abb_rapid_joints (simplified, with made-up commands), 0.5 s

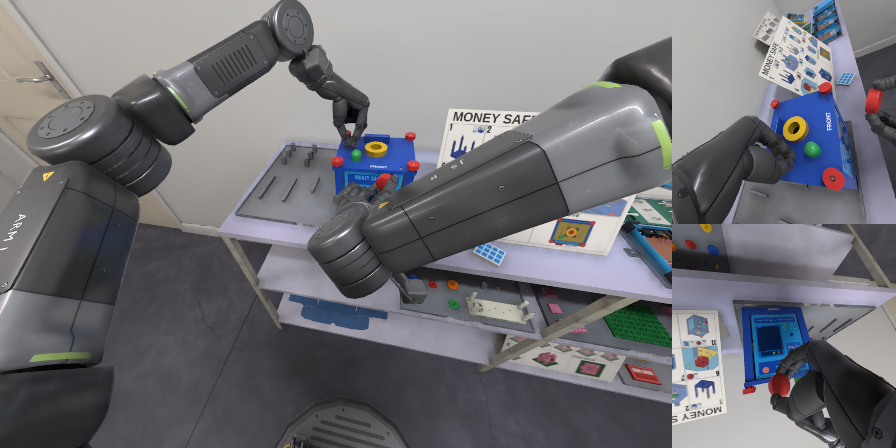R joints 137 1 -117 120 51 -83 -12, 501 6 209, 92 -38 11, 31 52 -80, 28, tips 14 24 124, 24 66 125, 6 67 125, -10 43 56, -22 42 51. L joints 114 25 -87 60 113 -70 -24, 639 90 225, 0 -2 -100, -51 86 -2, 0, tips 15 -41 124, 23 -49 125, 7 -49 125, -10 -40 64, -22 -39 58. Torso joints 188. Base. Head 12 38. Camera 156 18 470, 67 16 -73, 20 -98 -3
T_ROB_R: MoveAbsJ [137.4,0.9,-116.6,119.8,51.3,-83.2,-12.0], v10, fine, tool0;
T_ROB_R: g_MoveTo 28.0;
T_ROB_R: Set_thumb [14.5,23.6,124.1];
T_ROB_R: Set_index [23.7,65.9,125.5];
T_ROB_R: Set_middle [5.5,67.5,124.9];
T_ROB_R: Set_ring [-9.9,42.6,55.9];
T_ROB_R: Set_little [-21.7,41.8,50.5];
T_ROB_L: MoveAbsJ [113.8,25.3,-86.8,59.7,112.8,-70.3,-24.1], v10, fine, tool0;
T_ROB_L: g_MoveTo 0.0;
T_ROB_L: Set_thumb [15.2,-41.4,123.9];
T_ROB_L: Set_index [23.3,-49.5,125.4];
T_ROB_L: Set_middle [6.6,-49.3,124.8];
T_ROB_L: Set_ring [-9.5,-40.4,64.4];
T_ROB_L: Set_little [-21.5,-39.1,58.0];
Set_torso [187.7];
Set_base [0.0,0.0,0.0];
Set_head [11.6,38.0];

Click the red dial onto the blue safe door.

T_ROB_R: MoveAbsJ [120.4,-0.7,-117.2,115.2,42.1,-77.6,-39.9], v300, fine, tool0;
T_ROB_R: g_MoveTo 13.4;
T_ROB_R: Set_thumb [16.6,43.7,118.4];
T_ROB_R: Set_index [22.0,54.8,122.4];
T_ROB_R: Set_middle [5.5,60.4,122.7];
T_ROB_R: Set_ring [-10.1,42.8,55.8];
T_ROB_R: Set_little [-21.0,41.0,51.0];
T_ROB_L: MoveAbsJ [114.3,25.3,-86.7,59.8,112.8,-70.5,-23.9], v10, fine, tool0;
T_ROB_L: Set_thumb [15.2,-44.8,122.9];
T_ROB_L: Set_index [23.4,-48.1,124.4];
T_ROB_L: Set_middle [6.5,-48.4,123.9];
T_ROB_L: Set_ring [-10.5,-41.3,60.4];
T_ROB_L: Set_little [-20.6,-39.6,55.2];
Set_torso [185.2];
